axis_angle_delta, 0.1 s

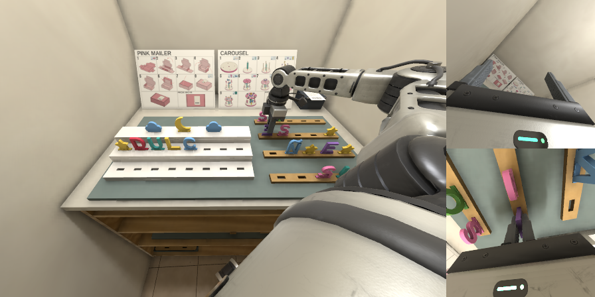R 384 -516 60, 0 0 -100, -79 61 0, 8. L 458 84 763, 83 -54 -14, -38 -74 56, 110. Base. Head -38 44. Camera 105 -51 435, 57 -44 -69, -62 -79 0

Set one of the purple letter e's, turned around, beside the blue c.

right position: 0.0 0.0 -0.1; rotation: -0.10 0.96 0.25 0.2; gripper: 0.0
left position: 0.0 0.0 0.0
base: 0.0 0.0 0.0
